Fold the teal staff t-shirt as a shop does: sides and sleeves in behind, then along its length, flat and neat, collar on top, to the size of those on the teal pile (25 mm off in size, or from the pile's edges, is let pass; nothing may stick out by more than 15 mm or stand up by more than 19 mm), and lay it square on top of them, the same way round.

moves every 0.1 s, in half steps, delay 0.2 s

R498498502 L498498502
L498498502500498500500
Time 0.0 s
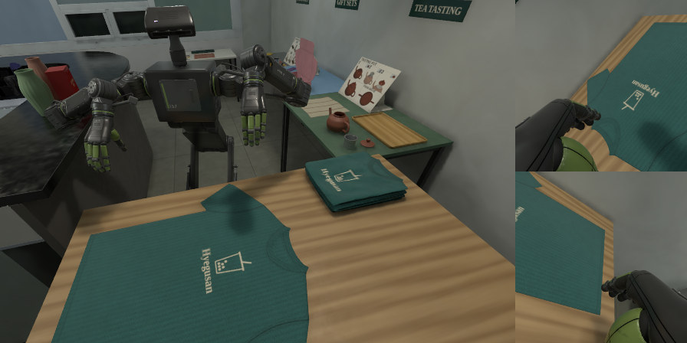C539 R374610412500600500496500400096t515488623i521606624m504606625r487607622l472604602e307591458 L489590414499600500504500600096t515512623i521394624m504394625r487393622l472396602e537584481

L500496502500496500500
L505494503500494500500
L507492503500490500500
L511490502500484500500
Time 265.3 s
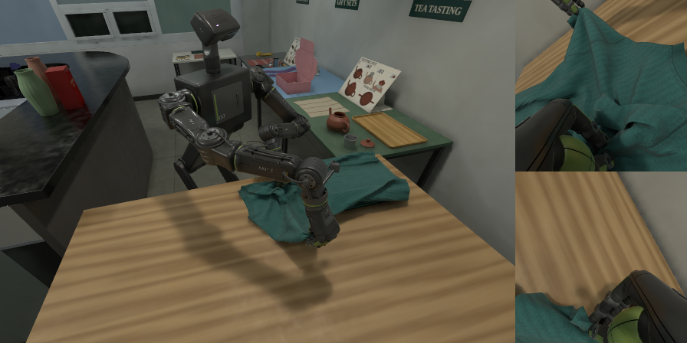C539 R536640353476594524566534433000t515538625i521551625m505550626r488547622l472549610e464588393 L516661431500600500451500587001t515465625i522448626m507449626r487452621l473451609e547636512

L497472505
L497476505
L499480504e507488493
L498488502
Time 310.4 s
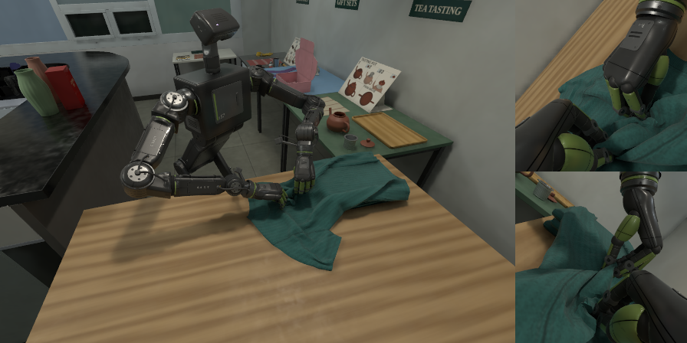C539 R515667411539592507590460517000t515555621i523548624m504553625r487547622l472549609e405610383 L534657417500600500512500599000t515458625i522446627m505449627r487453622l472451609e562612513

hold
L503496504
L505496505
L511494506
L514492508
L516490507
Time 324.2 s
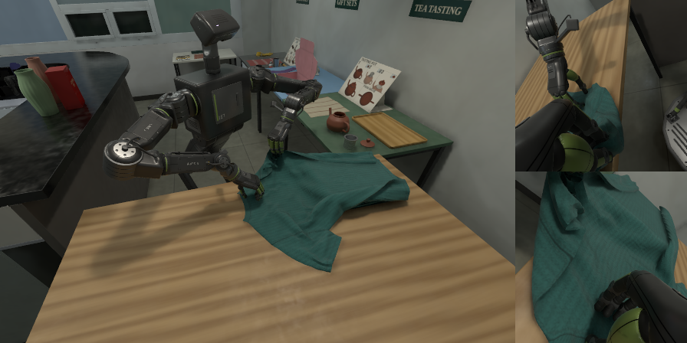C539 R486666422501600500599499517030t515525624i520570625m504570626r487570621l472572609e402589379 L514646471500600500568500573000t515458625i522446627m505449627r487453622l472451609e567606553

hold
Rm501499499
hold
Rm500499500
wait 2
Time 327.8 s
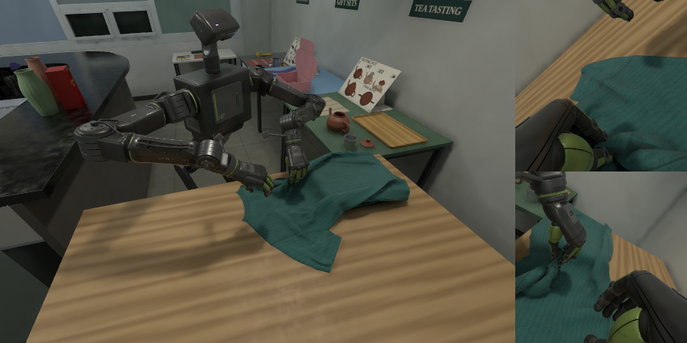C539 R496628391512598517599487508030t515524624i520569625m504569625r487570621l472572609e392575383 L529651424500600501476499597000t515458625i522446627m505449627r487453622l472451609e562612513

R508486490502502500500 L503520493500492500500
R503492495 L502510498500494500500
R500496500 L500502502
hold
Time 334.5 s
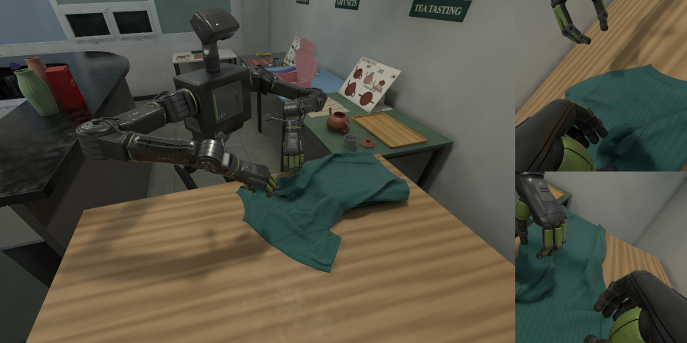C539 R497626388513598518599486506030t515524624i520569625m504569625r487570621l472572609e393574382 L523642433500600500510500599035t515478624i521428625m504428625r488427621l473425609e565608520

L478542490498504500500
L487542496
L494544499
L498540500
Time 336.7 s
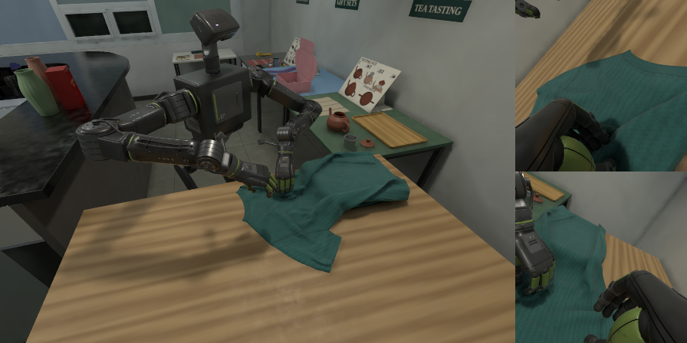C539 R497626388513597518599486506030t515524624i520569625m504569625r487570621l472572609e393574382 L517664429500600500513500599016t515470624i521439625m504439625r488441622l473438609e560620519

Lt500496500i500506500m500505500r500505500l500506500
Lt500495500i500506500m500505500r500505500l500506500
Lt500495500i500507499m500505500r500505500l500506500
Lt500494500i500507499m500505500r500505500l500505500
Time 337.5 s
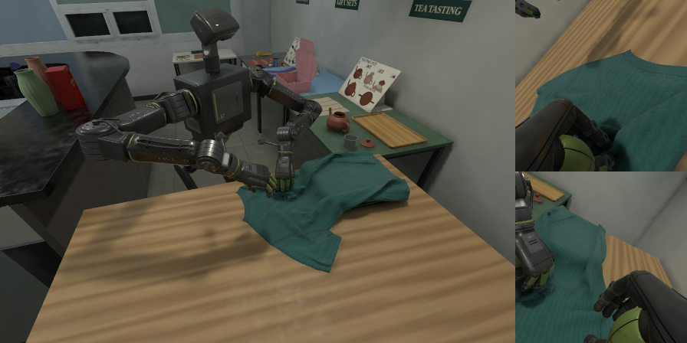C539 R497626388513597518599486506030t515524624i520569625m504569625r487570621l472572609e393574382 L517664429500600500513500599002t515465626i521448626m504448626r488452622l472451610e560620519

Lt503464484i497519492m501509495
Lt504461481i497522490m501511494
hold
L498490502
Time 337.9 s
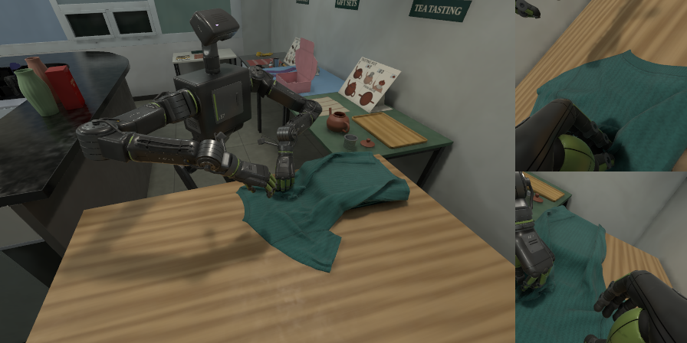C539 R497626388513597518599486506030t515524624i520569625m504569625r487570621l472572609e393574382 L517664429500600500513500599000t515464626i522449626m503449626r488453622l472451610e560620519

L498480502
L497474505i497522490
L497472507
L497468507
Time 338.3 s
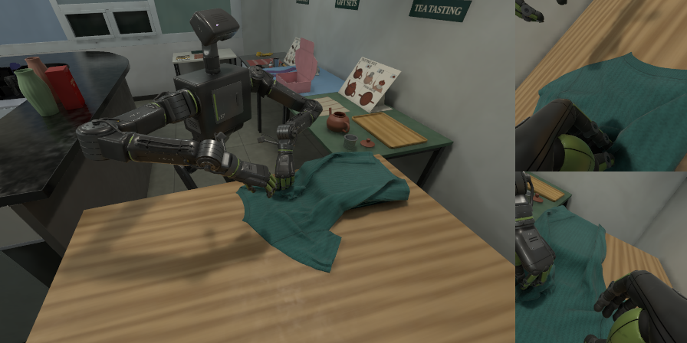C539 R497626388513597518599486506030t515524624i520569625m504569625r487570621l472572609e393574382 L517661429500600500513500599000t515463626i522448626m502449626r488453622l472451610e561618518

L495466507
L496466509
L494464511e508478497
L491464516
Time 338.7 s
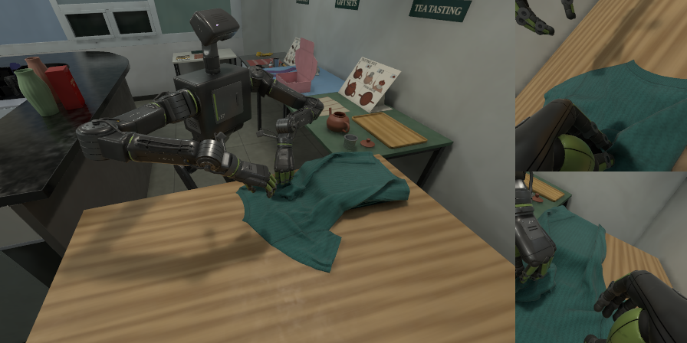C539 R497626388513597518599486506030t515524624i520569625m504569625r487570621l472572609e393574382 L516654430500600500513500599000t515463625i521448626m502449626r488453622l472451610e562616518

L489466518
L489466520
L487468521
L488474523
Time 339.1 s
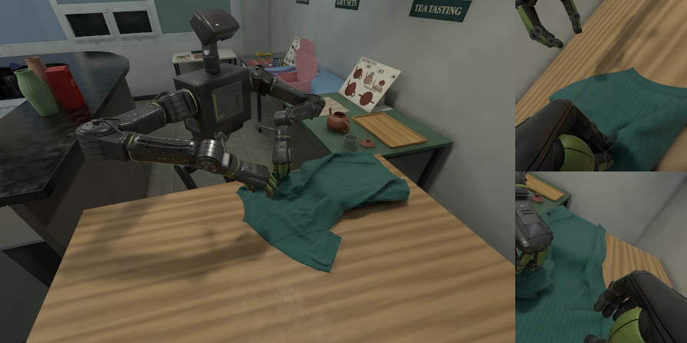C539 R497626388513597518599486506030t515524624i520569625m504569625r487570621l472572609e393574382 L514646433500600500513500599000t515463625i521448626m502449626r488453622l472451610e564612518

L488478524
L488480524
L490482524
L492486522
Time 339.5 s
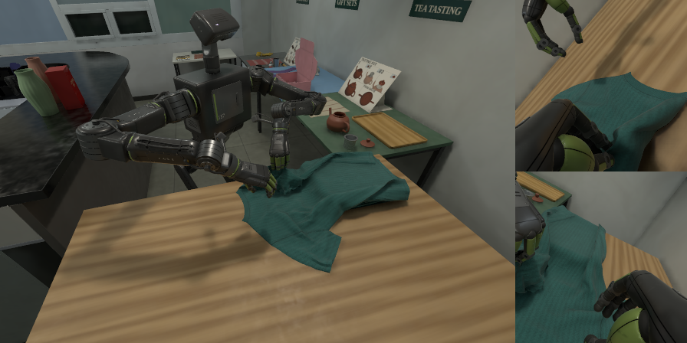C539 R497626388513597518599486506030t515524624i520569625m504569625r487570621l472572609e393574382 L511642438500600500513500599000t515463625i521448626m502449626r488453622l472451610e565610519

L491490520
L494494511
hold
L498498502
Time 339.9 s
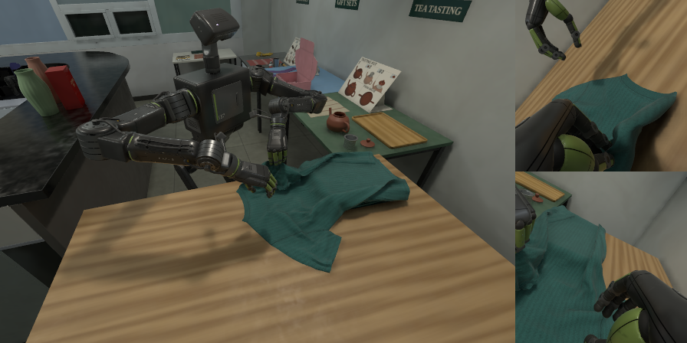C539 R497626388513597518599486506030t515524624i520569625m504569625r487570621l472572609e393574382 L509640442500600500513500599000t515463625i521448626m502449626r488453622l472451610e565609520

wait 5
R501498504
R503502506502498498500 L500492502
R505510507503494495500 L500486500
R508514509505490493500 L502480500
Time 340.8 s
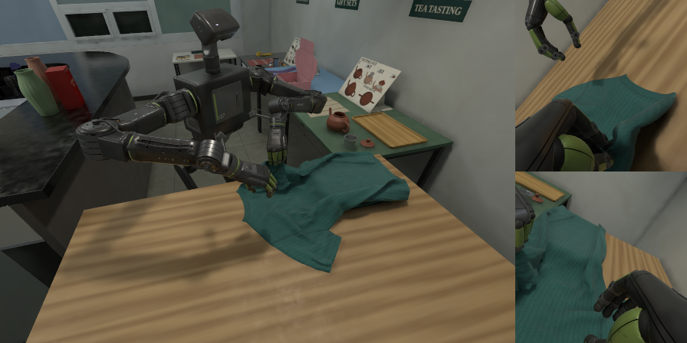C539 R497626388513597518599486506030t515524624i520569625m504569625r487570621l472572609e393575382 L509640442500600500513500599000t515463625i521448626m502449626r488453622l472451610e565609519

R510516510505488493500 L502476498
R510518512507488493500 L501476496
R510520512506488491500 L501476496
R512522512508488490500 L501474496
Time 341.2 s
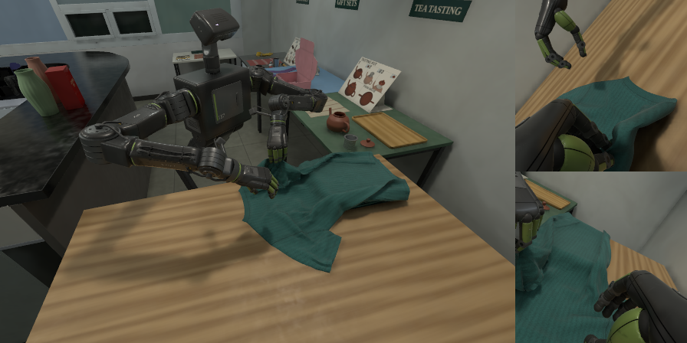C539 R499630390516596523597481513030t515524624i520569625m504569625r487570621l472572609e395578381 L510635441500600500513500599000t515463625i521448626m502449626r488453622l472451610e565606518

R512522512508490490500 L501474496
R510522512509490492500 L503474493
R510522512509490492500 L503474491
R510522512509490492500 L503478491
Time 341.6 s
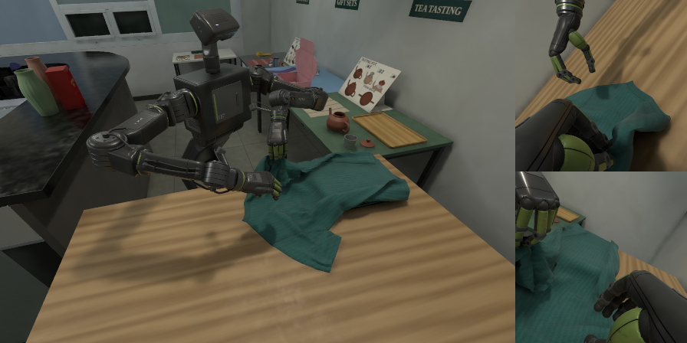C539 R502635392520593531594473520030t515524624i520569625m504569625r487570621l472572609e398584380 L510630439500600500513500599000t515463625i521448626m502449626r488453622l472451610e565603515

R508520511507492493500 L503480491
R508514509507494493500 L503482493
R506512509505496495500 L501486496
R503506506504498497500 L500492498
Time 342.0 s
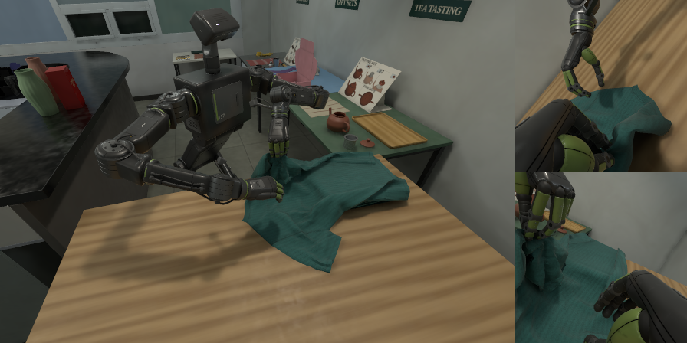C539 R504640394523589539591466524030t515524624i520569625m504569625r487570621l472572609e401589379 L511626436500600500513500599000t515463625i521448626m502449626r488453622l472451610e565601513

hold
hold
hold
hold
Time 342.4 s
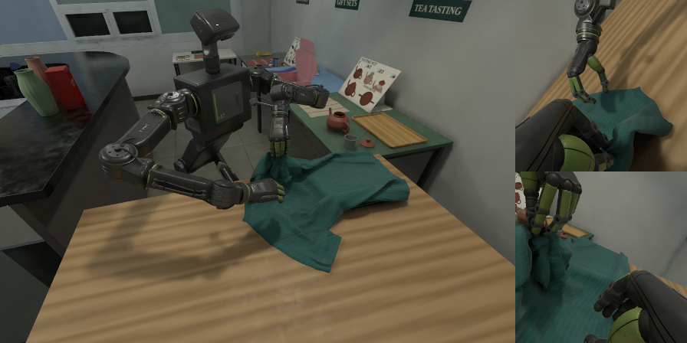C539 R505641395524588541590464525030t515524624i520569625m504569625r487570621l472572609e401591379 L511625435500600500513500599000t515463625i521448626m502449626r488453622l472451610e565600512

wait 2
R503500508503500504500
R506504513508502509500
R509506519512502510500
R510506521512502512500e520514498
R510508523512502512500e520514498
R512506524514502512500e524506496
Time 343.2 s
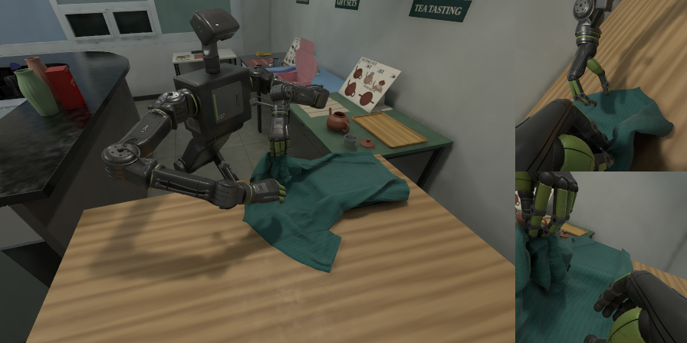C539 R507642398519586547592468522030t515524624i520569625m504569625r487570621l472572609e405592379 L511625435500600500513500599000t515463625i521448626m502449626r488453622l472451610e565600512

R512506524514502512500e524506496 Le502498500
R512502524512502512500e520506498
R512502524510502508500e518506499
R510504525510502508500e516510499
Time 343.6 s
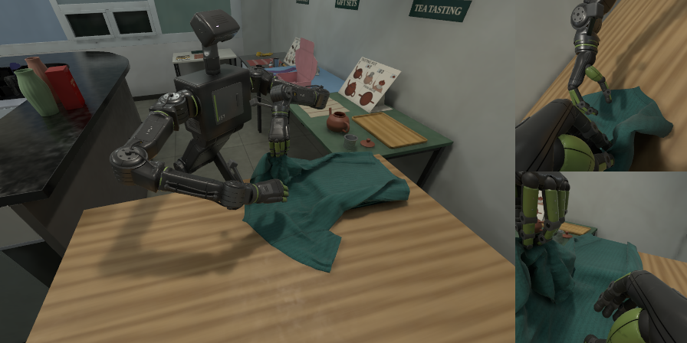C539 R509644403512582555595475517030t515524624i520569625m504569625r487570621l472572609e409593378 L511625435500600500513500599000t515463625i521448626m502449626r488453622l472451610e565599512

R510500523509500506500
R507500519507500505500 L500496502
R504500513
R501498506
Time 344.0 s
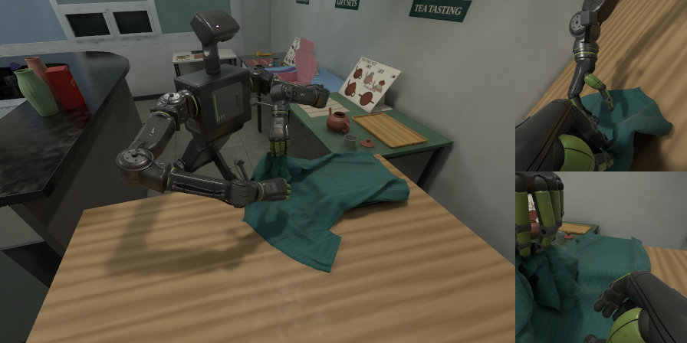C539 R511645407507579561597479515030t515524624i520569625m504569625r487570621l472572609e412595378 L511625435500600500513500599000t515463625i521448626m502449626r488453622l472451610e565600512

hold
hold
hold
hold
hold
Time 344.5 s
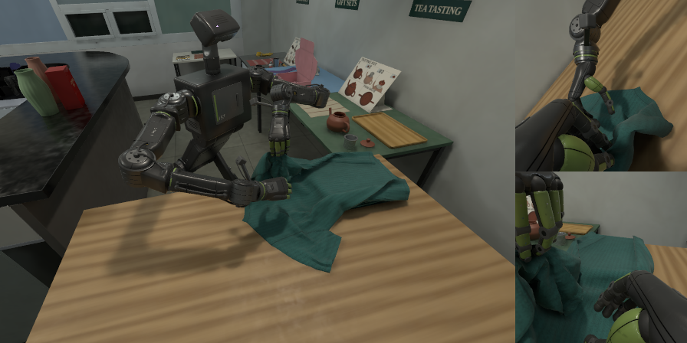C539 R511645408507578562597480514030t515524624i520569625m504569625r487570621l472572609e413595378 L511625435500600500513500599000t515463625i521448626m502449626r488453622l472451610e565600512

hold
R497494507501504504500
R494492511503510508500
R493488516503512508500
R493486516504512509500
R495486517506514509500
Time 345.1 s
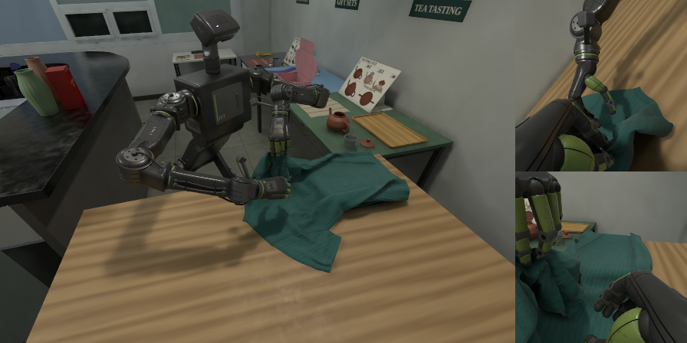C539 R510644410507578563598484508030t515524624i520569625m504569625r487570621l472572609e411593378 L511625435500600500513500599000t515463625i521448626m502449626r488453622l472451610e565600512

R495486519506514509500
R496486521506514509500
R496484521506514509500
R496484523505512507500
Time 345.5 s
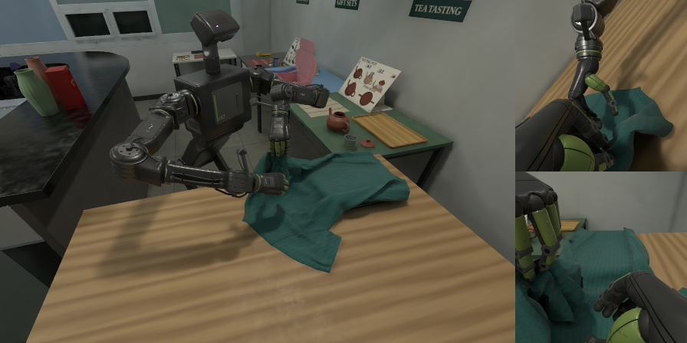C539 R509641414508575565600491497030t515524624i520569625m504569625r487570621l472572609e408588378 L511625435500600500513500599000t515463625i521448626m502449626r488453622l472451610e565600512

R500484524505512507500
R502486524505510507500
R504486524505508505500
R504488520503506504500
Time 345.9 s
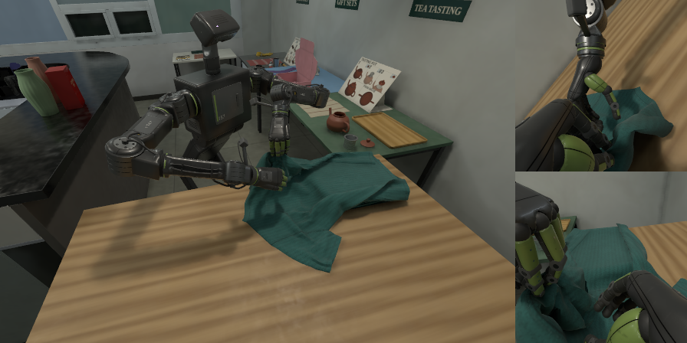C539 R509638418510573568599497488030t515524624i520569625m504569625r487570621l472572609e408584378 L511625435500600500513500599000t515463625i521448626m502449626r488453622l472451610e565600512

R503490516503506504500
R502492512
R501496506
R500498502
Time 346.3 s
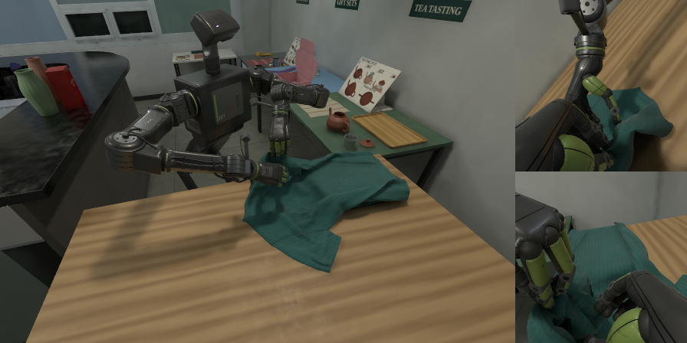C539 R510636421511572569599500484030t515524624i520569625m504569625r487570621l472572609e409581378 L511625435500600500513500599000t515463625i521448626m502449626r488453622l472451610e565600512

hold
hold
R501502506
R502506510
R502510514
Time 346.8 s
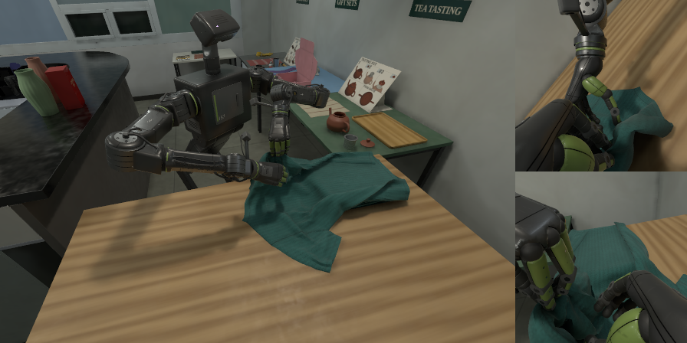C539 R510637422511572569599500484030t515524624i520569625m504569625r487570621l472572609e409581378 L511625435500600500513500599000t515463625i521448626m502449626r488453622l472451610e565600512

R503514518
R504518522
R504520522
R502520522e518498499
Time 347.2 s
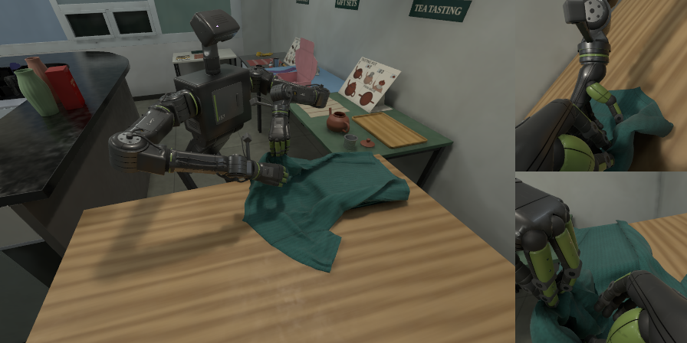C539 R511640425511572569599500484030t515524624i520569625m504569625r487570621l472572609e412582378 L511625435500600500513500599000t515463625i521448626m502449626r488453622l472451610e565600512

R502516520e522494500
R503510516e514498500
R502508510e512500500
R499504506e508502501
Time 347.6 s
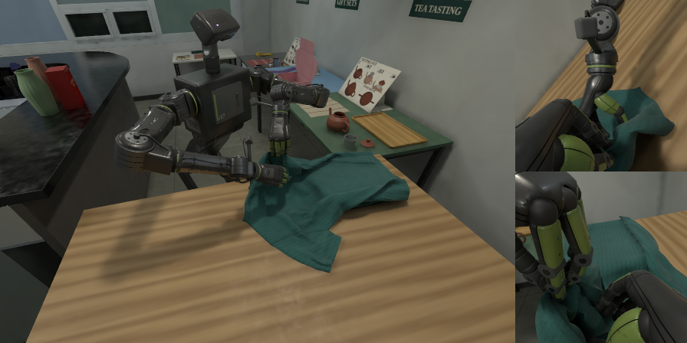C539 R512644428511572569599500484030t515524624i520569625m504569625r487570621l472572609e415581378 L511625435500600500513500599000t515463625i521448626m502449626r488453622l472451610e565599512

Re502500500
hold
R500496502
hold
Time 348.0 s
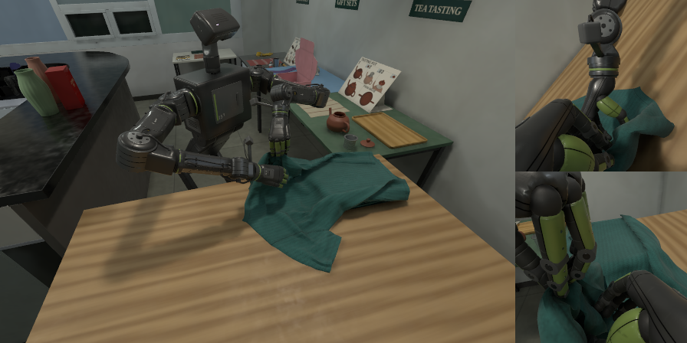C539 R511645429511572569599500484030t515524624i520569625m504569625r487570621l472572609e416581378 L511625435500600500513500599000t515463625i521448626m502449626r488453622l472451610e565599512

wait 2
Rt500504500i501495500m500495500r500495500l500495500
hold
Rt500504500i500495500m500495500r500495500l500495500
Rt500504500i500495500m500495500r500495500l500495500
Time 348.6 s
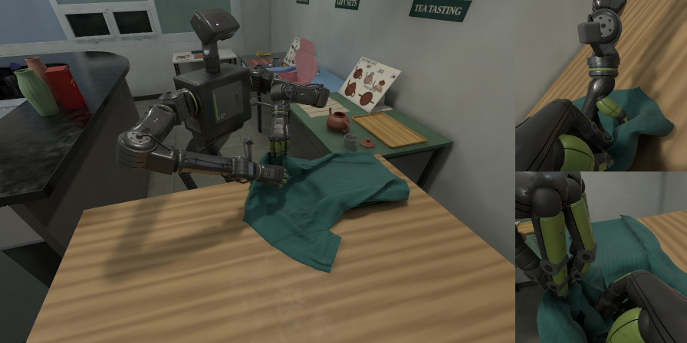C539 R512645429511572569599500484024t515527624i521565625m504565625r487566621l472568609e416581378 L511625435500600500513500599000t515463625i521448626m502449626r488453622l472451610e565599512

Ri500495500m500495500r500495500l500495500
Rt499503500i500495500m500495500r500495500l500495500
Rt499503500i500495500m500495500r500495500l500495500
Rt500504500i500495500m500495500r500495500l500495500
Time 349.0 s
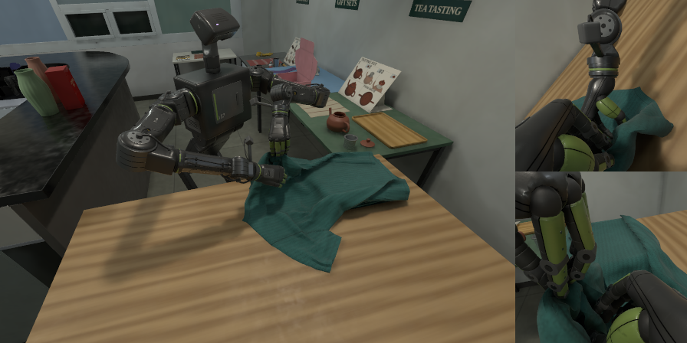C539 R512645429511572569599500484014t515530624i521560625m504559625r487560621l472562609e416581378 L511625435500600500513500599000t515463625i521448626m502449626r488453622l472451610e565599512

Rt500504500i500495500m500495500r500495500l500495500
Rt500504500i500494500m500495500r500495500l500495500
Rt500504500i500494500m500495500r500495500l500495500
Rt500504500i500494499m500494500r500495500l501495500
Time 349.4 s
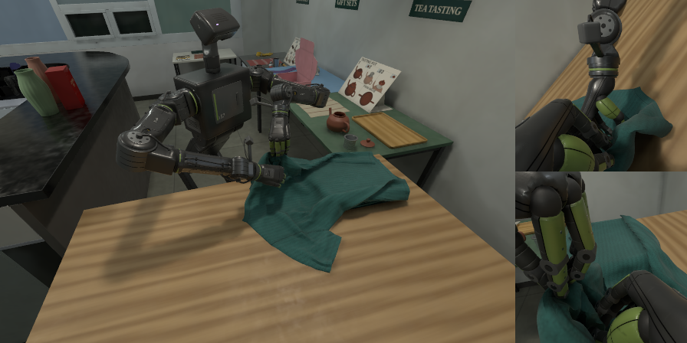C539 R512645429511572569599500484004t515535624i521554626m504553626r487554622l472556609e416581378 L511625435500600500513500599000t515463625i521448626m502449626r488453622l472451610e565599512

Rt500505500i500494498m500495499r500495500l501495500
Rt500506500r500496500
Rt500506499i499496499
Rt501513496i498492497m500495498
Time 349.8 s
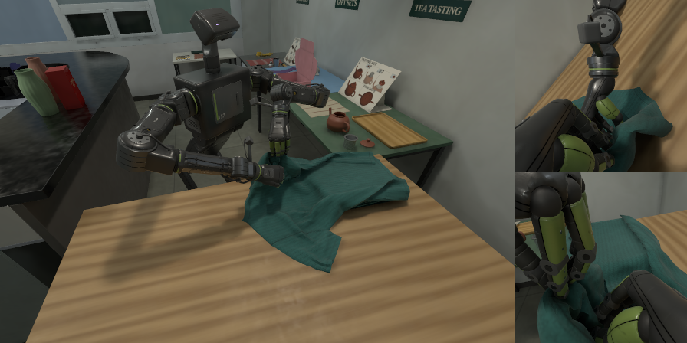C539 R512645429511572569599500484000t515535626i522550626m504549626r487548622l473550609e416581378 L511625435500600500513500599000t515463625i521448626m502449626r488453622l472451610e565599512

Rt502519493i498488495m501493497
Rt502522492i499488495
hold
hold
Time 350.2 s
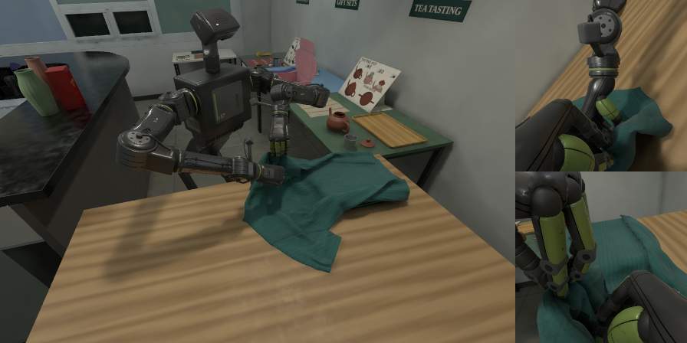C539 R512645429511572569599500484000t514535625i522548625m505549626r487547622l473549609e416581378 L511625435500600500513500599000t515463625i521448626m502449626r488453622l472451610e565599512

Rm500493496
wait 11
R500496500 L499500506
R499496496498498500500 L499504508
R498494490 L498508513500502500500
R498492488498498500500 L499510514500504500500
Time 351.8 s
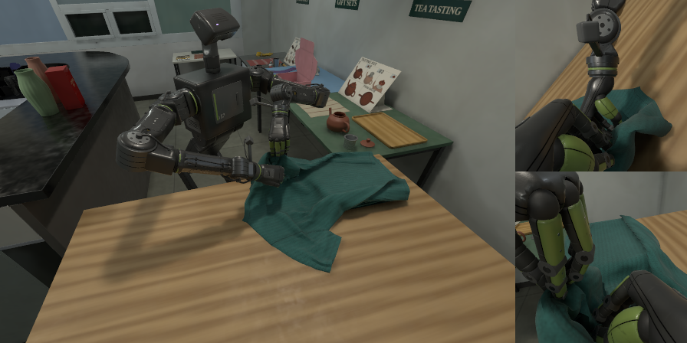C539 R512644428511572569599500484000t513536625i523547624m504549626r487547622l473549609e416581378 L511625436500600500513500599000t515463625i521448626m502449626r488453622l472451610e566599513

R498490486496498501500 L499512518500504500500
R497490484 L499514518500504500500
R499490484498498498500 L497514519500504500500
R498492486498496500500 L499512516500504500500
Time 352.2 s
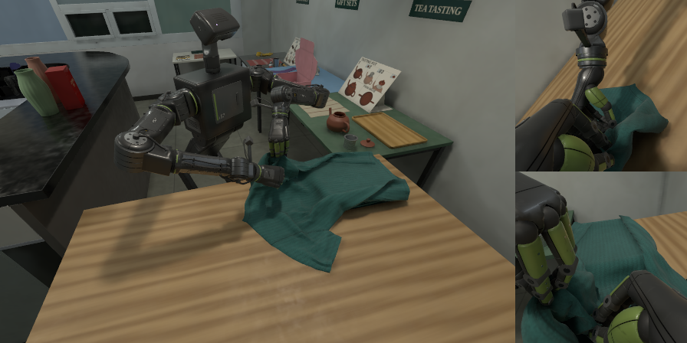C539 R511643425510573567599500485000t513536625i523546624m504549626r487547622l473549609e414581378 L511628439500600500516500599000t515463625i521448626m502449626r488453622l472451610e566602516

R498494490 L500508512
R499496494498500500500 L500504510
L499502506
hold
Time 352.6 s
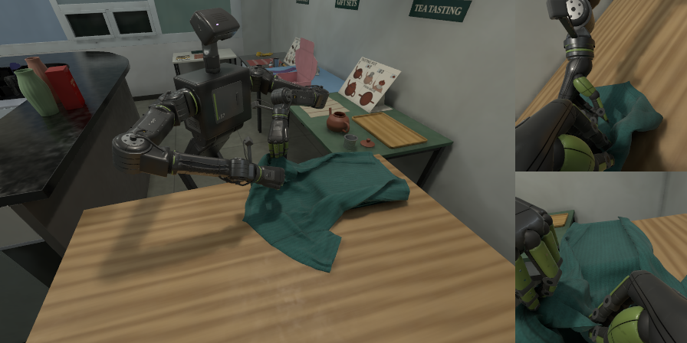C539 R511642422509574567599500487000t513536625i523547624m504549626r487547622l473549609e413582378 L511631442500600500518500598000t515463625i521448626m502449626r488453622l472451610e566603519

L498498502
hold
hold
hold
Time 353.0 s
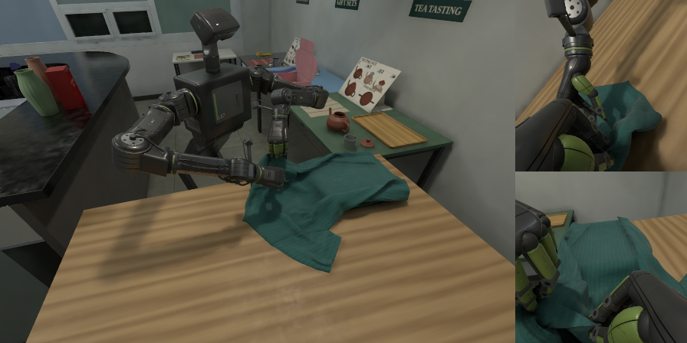C539 R511642422509574566599500487000t513536625i523546624m504549626r487547622l473549609e413582378 L511631442500600500517500598000t515463625i521448626m502449626r488453622l472451610e566603519

hold
R499498504 L499502506500502500500
R499498506498498500500 L499508508
R497500509494496501500 L500514510500502500500
R498502511494496501500 L500518514
R498502513494498499500 L501522516500504500500
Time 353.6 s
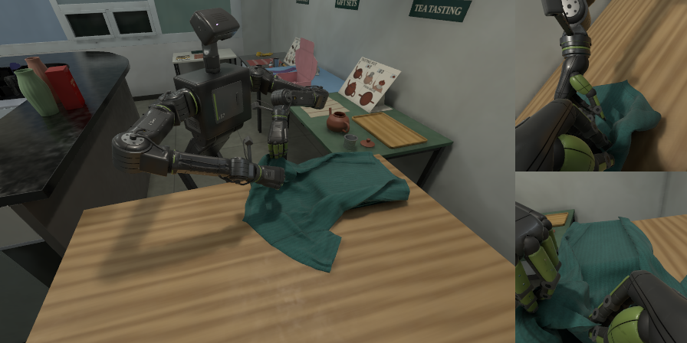C539 R511642423507576565599500488000t513536625i523547624m504549626r487547622l473549609e413581378 L511633443500600500519500598000t515463625i521448626m502449626r488453622l472451610e566604520

R498502513494498499500 L500520514
R498502511494498501500 L500516512500502500500
R497500507496498501500 L499512508
hold
